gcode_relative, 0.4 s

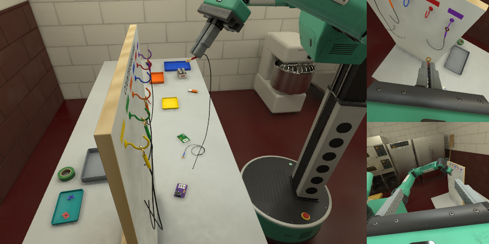R 348 -80 836, -1 100 -7, 100 1 -1, 110. L 547 563 549, 50 39 -78, 60 -80 -2, 3. Base. Camera 498 1070 727, 13 -79 -59, -99 -16 -1

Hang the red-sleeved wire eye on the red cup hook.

T1 G91 G1 X0.2 Y0.4 Z0.0
T2 G91 G1 X35.2 Y65.8 Z31.5 A0.6 B0.2 C-10.2 S0.4
